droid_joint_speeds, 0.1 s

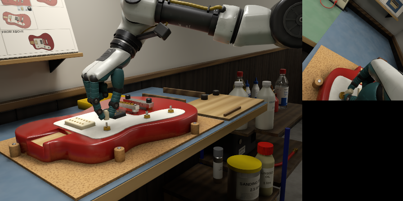R joints 50 -5 55 27 -80 -51, 647 -89 91, 3 3 -100, 57 82 4, 0, tips 16 36 124, 16 57 125, 7 45 63, -10 43 56, -22 41 51. Torso joints 441. Base. Camera 377 440 258, 29 -93 -24, -96 -29 -4

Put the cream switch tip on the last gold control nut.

[-0.02, -0.01, -0.02, 0.00, 0.04, -0.02, 1.00, 0.000, 0.000, 0.000, 0.000, 0.000, 0.000, 0.000, 0.000, 0.000, 0.000, 0.000, 0.000, 0.000, 0.000, 0.000, 0.000, 0.000, 0.000, 0.00]
